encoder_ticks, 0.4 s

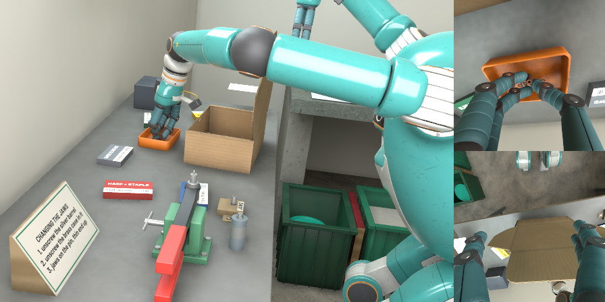R joints 152 63 -74 113 129 -99 -2, 364 -76 279, 0 0 -100, 0 100 0, 126, tips 0 -75 146, 12 74 147, -12 74 147. L joints 127 34 -95 60 99 -66 -48, 679 3 26, 23 -10 -97, 21 98 -5, 0, tips 0 11 145, 12 -11 147, -12 -2 144. Torso joints 322. Base. Camera 261 1222 480, 18 -92 -35, -97 -23 10
3779,2761,1201,3335,3516,926,2028,126,0,-75,146,12,74,147,-12,74,147,3494,2432,965,2735,3175,1293,1503,0,0,11,145,12,-11,147,-12,-2,144,322,0,0,2048

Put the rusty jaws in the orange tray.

3779,2761,1201,3335,3516,926,2028,126,0,-75,146,12,74,147,-12,74,147,3499,2432,970,2730,3182,1283,1503,16,0,18,145,12,-18,146,-12,-14,145,322,0,0,2048
